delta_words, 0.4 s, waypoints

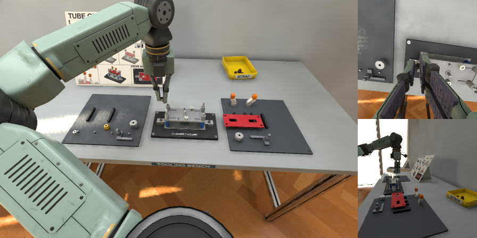R -57 353 434, -1 100 0, 100 1 8, 8. Base. Camera 1319, 0 73 68, 100 0 0

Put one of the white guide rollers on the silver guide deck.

R right 72 down 12 near 11 tipaway 0 close 2 B500500500
